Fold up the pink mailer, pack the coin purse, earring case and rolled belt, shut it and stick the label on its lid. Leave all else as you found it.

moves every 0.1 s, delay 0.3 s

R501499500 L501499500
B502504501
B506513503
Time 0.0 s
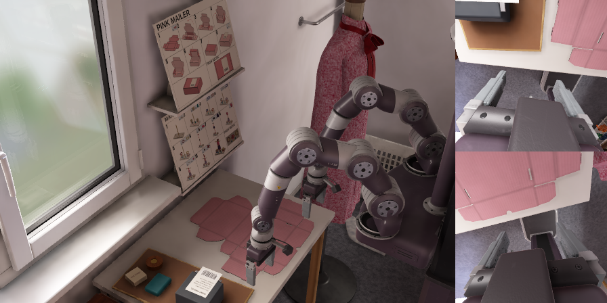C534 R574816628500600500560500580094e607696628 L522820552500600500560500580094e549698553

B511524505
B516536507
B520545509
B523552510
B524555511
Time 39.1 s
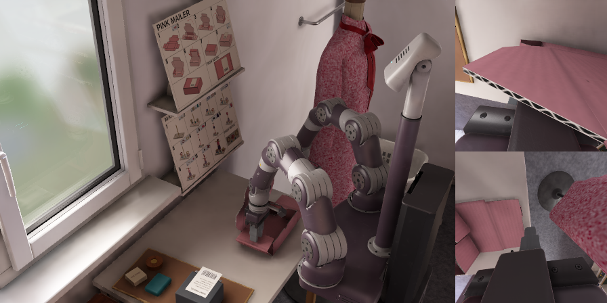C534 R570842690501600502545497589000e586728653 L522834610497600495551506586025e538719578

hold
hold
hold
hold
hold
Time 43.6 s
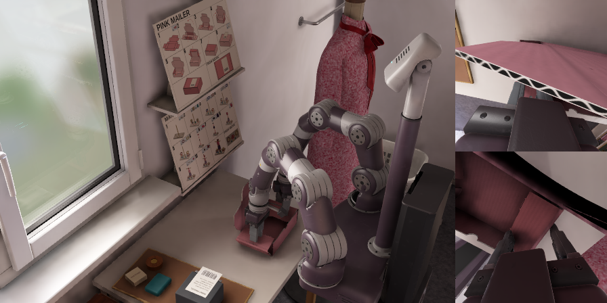C534 R549840656490599489483509598071e577722638 L522834610496600495552506585026e538719578

R502489507514490502500
R503488506512493503500
R502489504510494504500
R500493501507488500500
R498497499505482495500
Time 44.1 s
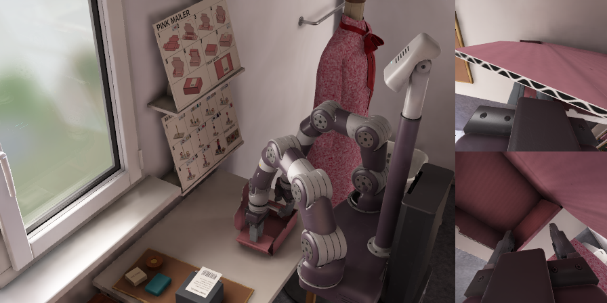C534 R551838658490598517459480589071e578719630 L522834610497600495552506585026e538719578

R497499498503479492500
R497501497503479492500
R499501497502486495500
hold
hold
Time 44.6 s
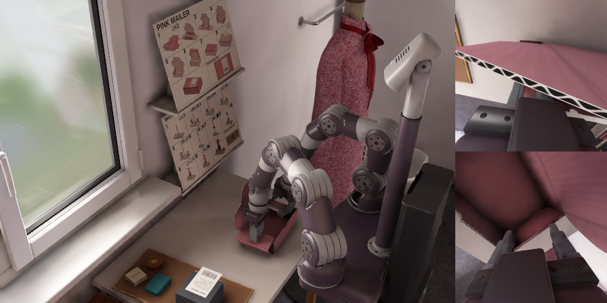C534 R549836657487596523436474572071e583719623 L522834610497600496551505586026e538719578

hold
hold
hold
hold
hold
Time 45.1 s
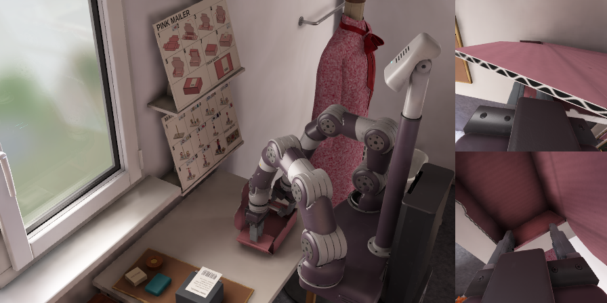C534 R549836656487596523430474566070e582719623 L522834610497600496551505586026e538719578

R500499501500500499500
R500500501
R501503501
R501505501
R500506501
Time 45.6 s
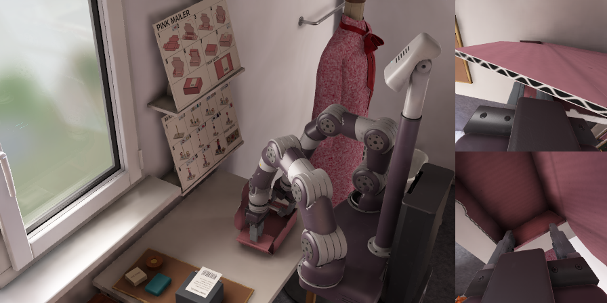C534 R549836656487596523429475566070e582719623 L522834610497600496551505586026e538719578

R500507501
R500508501500500499500
R500509501
hold
hold
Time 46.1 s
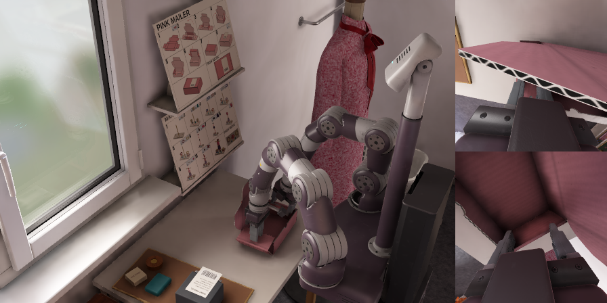C534 R549838656486596524429474566070e582721623 L522834611497600496551505586027e538720578

hold
hold
hold
R500509501
L499506496497500500508
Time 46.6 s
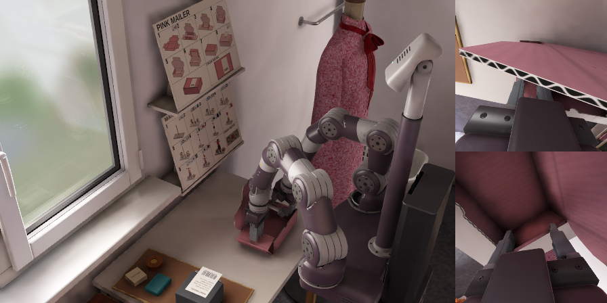C534 R549838656486596525429473565070e583722622 L522834610496600496551505586026e538720578

R500510501 L499495496500500498500
L500484498505500496528
L499484499514500491500
L498492499521499487518
L496497500521498487500
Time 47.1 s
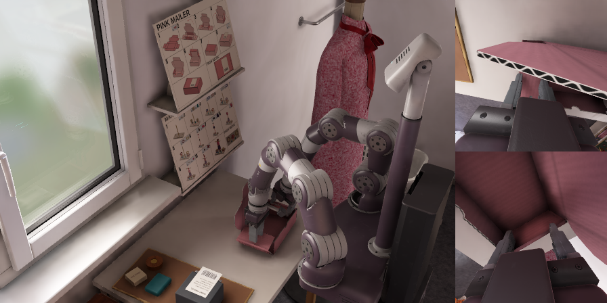C534 R549838657486596525429472565070e584722622 L522832609499600498551502586049e538718577

L496499500518499489500
R502509500 L497500501511500494500
L498500502504500498500
hold
hold
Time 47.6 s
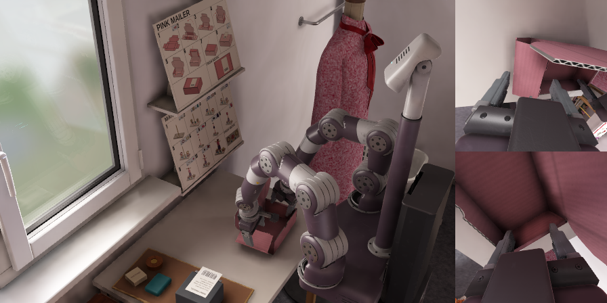C534 R549838657486596525429472565070e584722622 L521829608517594529547466582080e532716563

hold
hold
hold
L500501502
hold
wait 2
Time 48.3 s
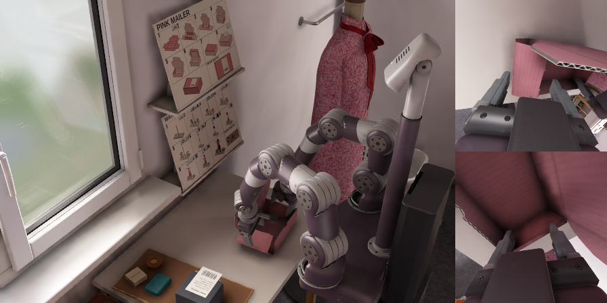C534 R549838657486596525429472565070e584722622 L521829609519593533546462580080e532717562

L502517504500499500500
L504531508500498500500
L504519510
L505500510
L505493510
L505494510
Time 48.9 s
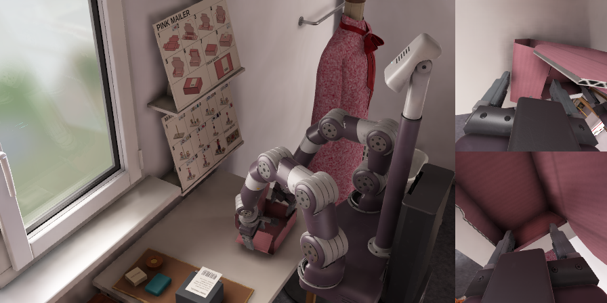C534 R549838657485596525429472565070e584722622 L522834610519593533546462581080e531722565

L505495511
L505496511
L505497512
L504499511500503501500
L500503504501517506500
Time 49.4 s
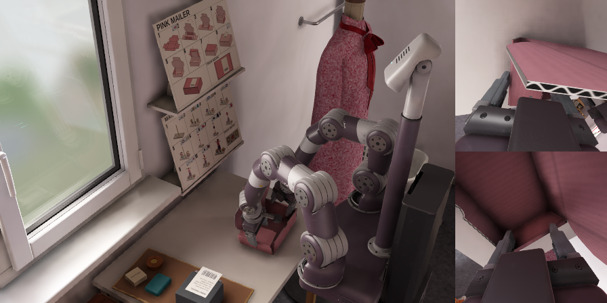C534 R549838657486596525429472565070e584722622 L525834616518593533545463581080e533721567

L495506496501531512492
L493507493501537514500
L494507493500536514500
L497510495496525512500e506504507
L500512497492514511500e508505514
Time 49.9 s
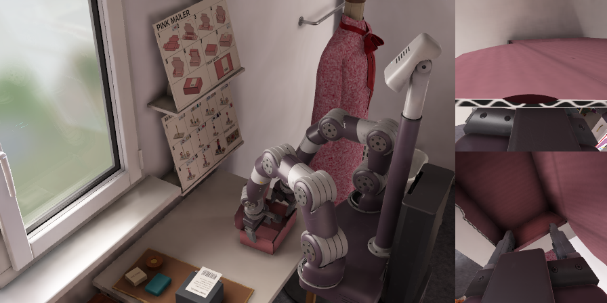C534 R549838657485596525429472565070e584722622 L526834618517594529567467567072e534722570

L500512498490511511500
L499510498490511512500
L498505497490512512500
L498499495490512512500
L496493494492511513500
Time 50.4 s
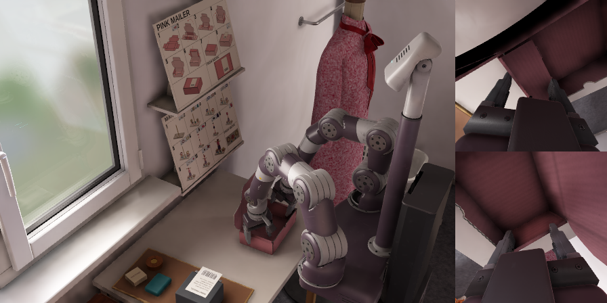C534 R549838657485596525429472565070e584722622 L525839615505599514594491533073e537724575

L496489495495510514500
L496489496499508513500
L498490497502508510500
L499494500500513505500
L500498504495519501500
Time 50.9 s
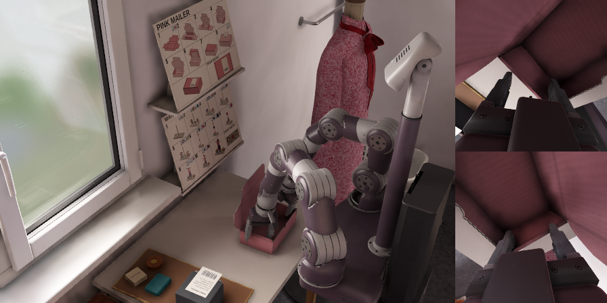C534 R549838657485596525430472565070e584722622 L524838613482598501598518512073e545723578

L501501505492522499500
L501501505492522499500
L505504503494519499500
L508505500495515498500
L508504499
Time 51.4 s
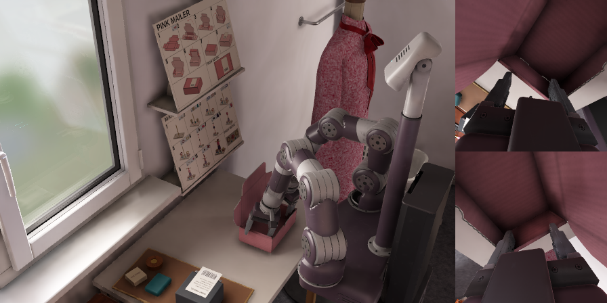C534 R549838657486596525431472567071e584722622 L523834614473596505596527489074e548721577

hold
L506504499495513498500
R501509499 L503505499498506498500
L499506499502497498500
L497506498503492498500
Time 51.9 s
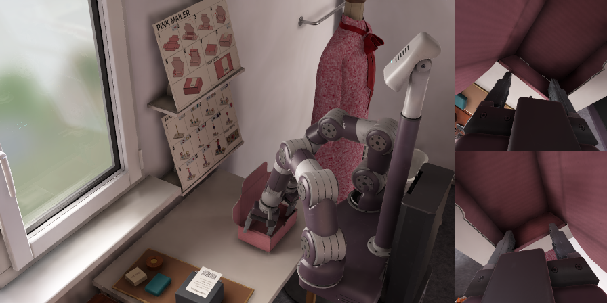C534 R549838657487596526431472567070e584722622 L522834615473596504595528485074e548721578

L497506496502490498500
L497504496502491498500
L498503497502492499500
L498502498501495500500
hold
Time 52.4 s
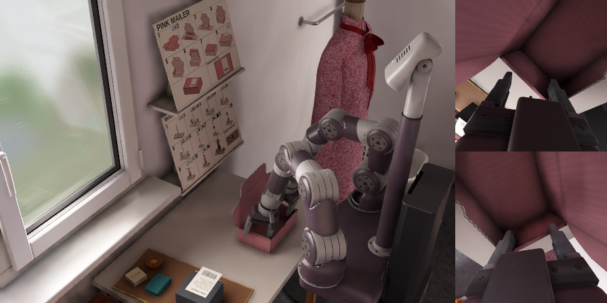C534 R549838656486596525430472565070e584722622 L522837614474596505596526502073e547723577

hold
L499499500501501504500
L500498500503502508500
L501497501503505510500
L501498502500508509500
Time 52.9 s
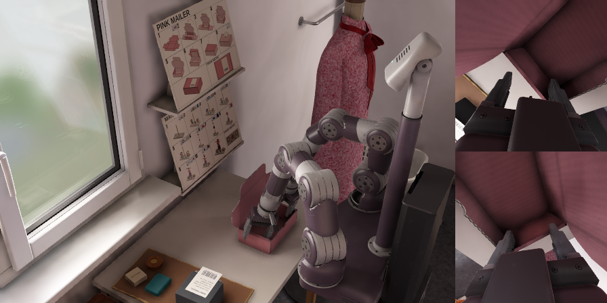C534 R549838656485596525430472565070e584722622 L521837613474596505596525510073e546723576

L501499504496513506500
L502501505492519503500
L503502506490521502500
L503502506491520501500
L501501503494512501500
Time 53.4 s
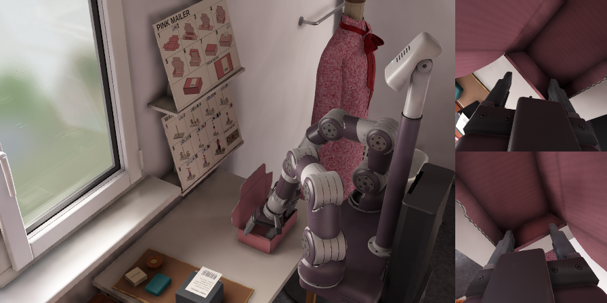C534 R549838656485596525430472565070e584722622 L522836614461592512592539499073e552725572

L500501501
L499501500500501500500
hold
hold
L498504501499500500500
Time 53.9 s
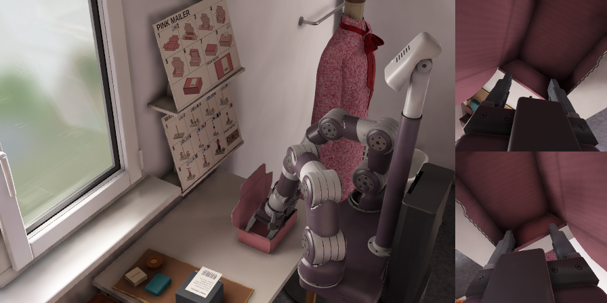C534 R549838656485596525429472565070e584722622 L523836617462592510587539470072e552725576

L497507501
L497508500
L498508500
L498510500
L498511499
